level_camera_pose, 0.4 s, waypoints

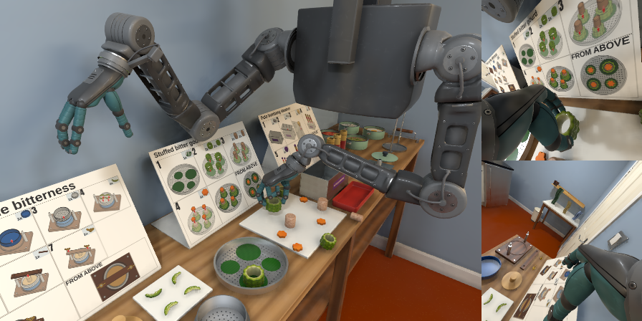R -278 203 574, 0 100 0, -63 0 -77, 96, tips 15 -12 123, 21 106 124, 4 106 125, -13 107 122. L 108 516 860, 1 100 0, 100 -1 5, 47, tips 15 -16 124, 23 -77 125, 7 -78 125, -10 -41 57. Camera 1427, 0 40 92, 100 0 0
R430551393500600500437500423096t500500500i500500500m500500500r500500500 L527629465501600500600499505047t500500500i500500500m500500500r500500500

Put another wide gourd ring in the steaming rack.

R430551394 L515629442500600499600500505032t501488498i500507499m500507498r500499499
